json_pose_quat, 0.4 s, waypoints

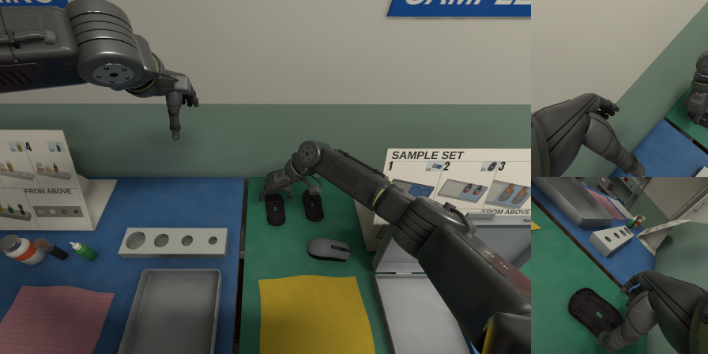R 531 -29 54, 0 0 -100, -7 100 0, 47, tips 13 -1 103, 13 80 103, 5 37 63, -9 33 56, -18 32 50. L 512 157 377, 0 0 -100, -99 15 0, 81, tips 13 10 103, 18 -89 104, 3 -90 105, -11 -90 102, -24 -88 86. Base. Head 0 52. Camera 129 1 682, 61 0 -79, 0 -100 0
{"right": {"position": [0.531, -0.029, 0.054], "rotation": [0.001, 0.035, -0.999, 0.001], "gripper": 0.047, "thumb": [0.013, -0.001, 0.103], "index": [0.013, 0.080, 0.103], "middle": [0.005, 0.037, 0.063], "ring": [-0.009, 0.033, 0.056], "little": [-0.018, 0.032, 0.050]}, "left": {"position": [0.512, 0.157, 0.377], "rotation": [0.000, -0.653, 0.757, 0.001], "gripper": 0.081, "thumb": [0.013, 0.010, 0.103], "index": [0.018, -0.089, 0.104], "middle": [0.003, -0.090, 0.105], "ring": [-0.011, -0.090, 0.102], "little": [-0.024, -0.088, 0.086]}, "base": [0.000, 0.000, 0.000], "head": [0.000, 0.909]}

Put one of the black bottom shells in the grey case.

{"right": {"position": [0.529, -0.029, 0.006], "rotation": [0.001, 0.040, -0.999, 0.002], "gripper": 0.048, "middle": [0.005, 0.037, 0.062], "ring": [-0.009, 0.033, 0.055], "little": [-0.018, 0.033, 0.051]}, "left": {"rotation": [0.001, -0.653, 0.757, 0.001]}, "head": [-0.002, 0.909]}
